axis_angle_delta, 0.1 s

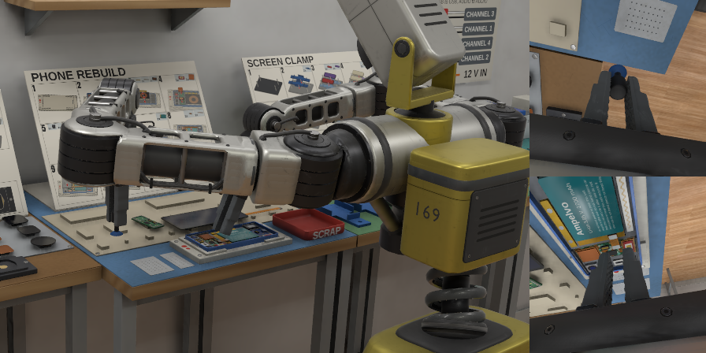R 390 100 45, 2 39 -92, -100 4 0, 13. L 422 308 92, 0 0 -100, -100 4 0, 16. Base. Camera -825 1048 602, 73 -62 -28, -64 -77 6

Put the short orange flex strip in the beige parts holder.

right position: 0.0 -0.1 -0.7
left position: 0.0 0.0 0.0; gripper: 0.0
base: 0.0 0.0 0.0
